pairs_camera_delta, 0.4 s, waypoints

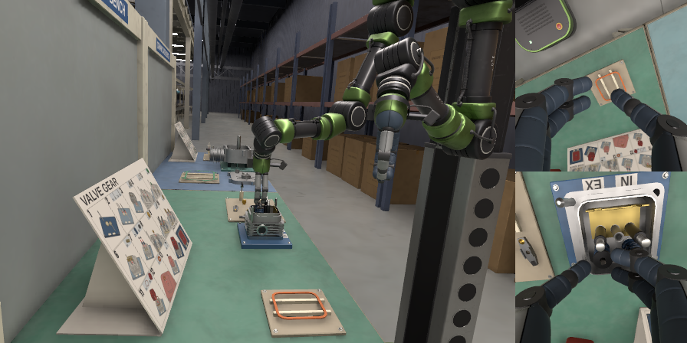R 4 87 1136, -6 98 19, 13 20 -97, 20, tips 0 -19 145, 12 19 146, -12 18 147. L 248 3 674, -6 98 19, -38 15 -91, 20, tips 0 19 145, 12 -18 146, -12 -18 147. Base. Camera 437, 6 -98 -19

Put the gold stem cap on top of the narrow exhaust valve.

R: position x=+1 y=-18 z=-3 rotation rx=+0.3 ry=+0.1 rz=-0.2 grip=+1 thumb thumb_x=+0 thumb_y=+0 thumb_z=+0 index index_x=+0 index_y=+0 index_z=+0 middle middle_x=+0 middle_y=+2 middle_z=+0 | L: position x=-1 y=+0 z=+0 grip=-1 thumb thumb_x=+0 thumb_y=-1 thumb_z=+0 index index_x=+0 index_y=+0 index_z=+0 middle middle_x=+0 middle_y=+0 middle_z=+0 | base forward=+0 left=+0 turn_left=+0.0
